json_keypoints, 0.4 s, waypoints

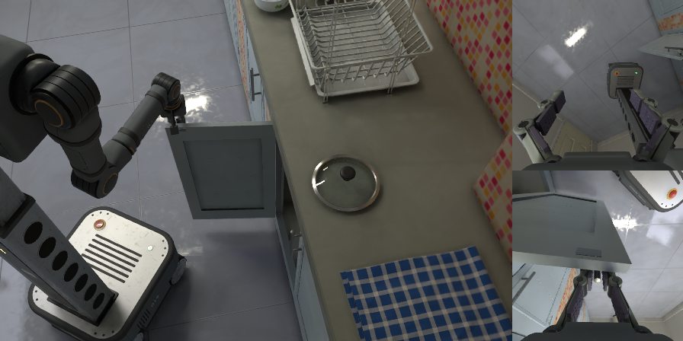R 426 -158 273, 17 12 -98, -55 84 1, 12. L 402 335 689, 0 0 -100, 0 -100 0, 106. Camera -321 -836 1477, 48 26 -84, 43 -90 -3
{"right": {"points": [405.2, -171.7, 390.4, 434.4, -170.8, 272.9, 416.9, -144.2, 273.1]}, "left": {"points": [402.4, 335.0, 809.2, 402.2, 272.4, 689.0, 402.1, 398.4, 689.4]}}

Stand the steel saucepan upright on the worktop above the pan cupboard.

{"right": {"points": [408.5, -165.9, 392.1, 456.2, -180.6, 276.2, 411.2, -116.3, 276.1]}, "left": {"points": [402.5, 339.3, 808.0, 402.4, 276.4, 687.9, 402.3, 402.4, 688.0]}}
